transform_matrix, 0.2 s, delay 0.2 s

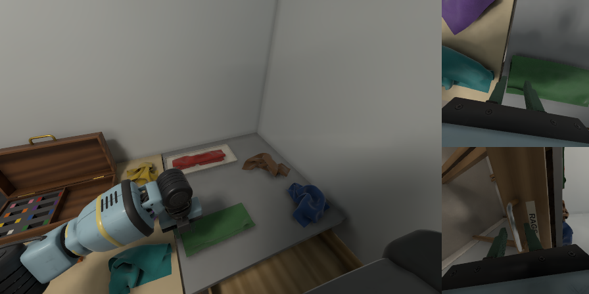R 104 -280 736, 88 6 -47, 46 2 89, 36. L 431 6 876, 0 1 -100, 9 -100 -1, 36. Base. Head -17 37. Camera 159 -26 1397, 76 -24 -60, -30 -96 0
right matrix: -0.067 0.465 0.883 0.104 0.998 0.024 0.063 -0.280 0.009 0.885 -0.465 0.736; gripper: 0.036
left matrix: 0.996 0.092 -0.001 0.431 0.092 -0.996 0.008 0.006 -0.001 -0.008 -1.000 0.876; gripper: 0.036
base: 0.000 0.000 0.000
head: -0.300 0.650

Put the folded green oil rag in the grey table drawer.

right matrix: -0.067 0.462 0.884 0.083 0.998 0.023 0.064 -0.281 0.010 0.887 -0.463 0.747
left matrix: 0.996 0.093 -0.001 0.431 0.093 -0.996 0.008 0.006 -0.001 -0.008 -1.000 0.876
